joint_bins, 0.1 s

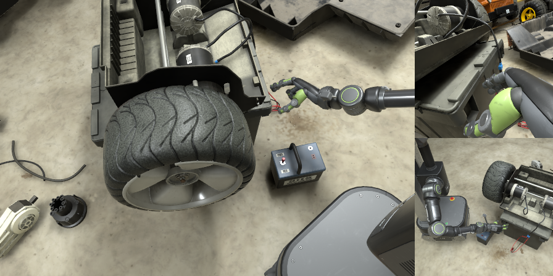R joints 13 64 131 97 -46 9 -3, 531 -174 280, 42 74 -53, 87 -49 0, 70, tips 16 7 113, 25 93 112, 7 94 114, -12 46 64, -26 44 58. Torso joints 267. Camera 172 295 1119, 42 -23 -88, -63 -77 -10

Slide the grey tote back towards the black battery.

130 126 127 126 128 128 127 213 128 128 128 128 128 128 128 128 128 128 128 128 128 128 128 128
